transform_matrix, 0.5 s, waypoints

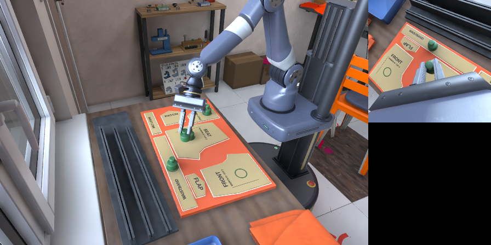R 583 133 863, 38 44 -81, 75 -66 -1, 21. Base. Camera 846 807 1450, -29 -74 -61, -93 36 0
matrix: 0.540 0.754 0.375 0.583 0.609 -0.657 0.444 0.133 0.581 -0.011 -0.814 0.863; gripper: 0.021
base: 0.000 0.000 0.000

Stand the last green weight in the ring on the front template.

matrix: 0.223 0.955 0.197 0.465 0.711 -0.298 0.637 0.270 0.667 -0.002 -0.745 0.833; gripper: 0.000
